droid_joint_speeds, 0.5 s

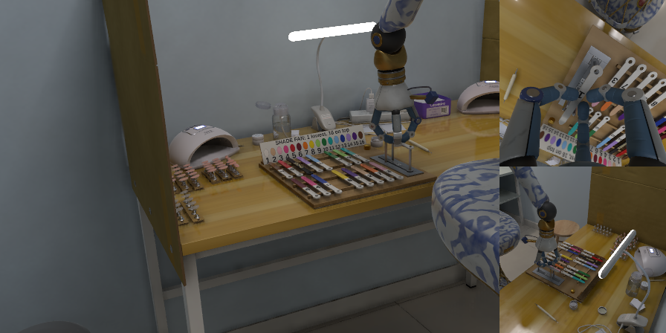R joints -14 29 -3 115 -8 37 -77, 471 58 72, 2 -11 -99, -9 99 -11, 13, tips 0 -15 134, 11 8 132, -12 8 132. Torso joints 474. Base. Camera -647 690 477, 92 -22 -33, -26 -96 -8

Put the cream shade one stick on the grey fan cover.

[0.00, 0.02, 0.00, 0.00, 0.00, -0.02, 0.00, 0.94, 0.000, 0.000, 0.000, 0.000, 0.000, 0.000, 0.000, 0.000, 0.000, 0.000, 0.000, 0.000, 0.000]
